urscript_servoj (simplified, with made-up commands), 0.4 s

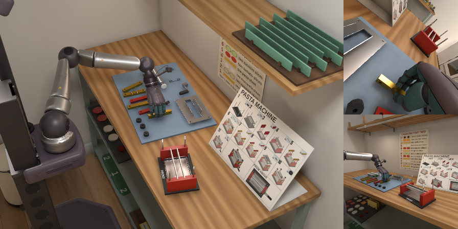R joints -61 72 -82 89 36 70 76, 545 28 30, 0 0 -100, -5 -100 0, 10, tips 16 34 124, 21 59 125, 4 58 125, -13 57 122, -27 56 110. Torso joints 618. Base. Camera -47 -1334 1290, 33 68 -65, 90 -44 -1
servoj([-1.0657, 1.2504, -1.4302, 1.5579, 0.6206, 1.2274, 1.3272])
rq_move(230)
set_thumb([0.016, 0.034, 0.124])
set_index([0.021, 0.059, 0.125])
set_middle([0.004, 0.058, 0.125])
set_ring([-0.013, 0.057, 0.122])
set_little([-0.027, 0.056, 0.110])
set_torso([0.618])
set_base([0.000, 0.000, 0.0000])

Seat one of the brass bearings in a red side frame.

servoj([-0.9985, 1.1223, -1.3775, 1.6114, 0.7043, 1.1833, 1.2196])
rq_move(255)
set_thumb([0.016, 0.047, 0.120])
set_index([0.020, 0.050, 0.123])
set_middle([0.004, 0.056, 0.123])
set_ring([-0.013, 0.055, 0.121])
set_little([-0.028, 0.056, 0.110])
